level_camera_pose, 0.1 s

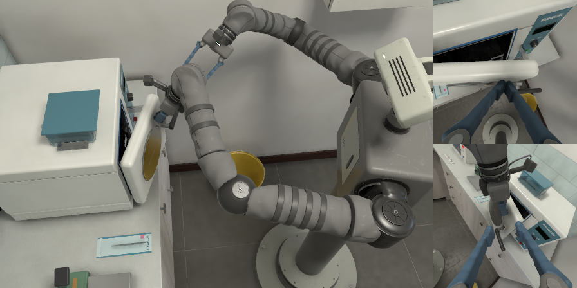R -80 861 845, -64 56 -53, -77 -49 41, 52. L -178 944 753, -44 88 19, 40 0 92, 0. Camera 2073, 0 82 57, 100 -1 0
R480715461436556447423451541052 L456736438456588519540500592000

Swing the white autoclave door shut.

R470727467435562457424443532052 L445736442454587517534500594000
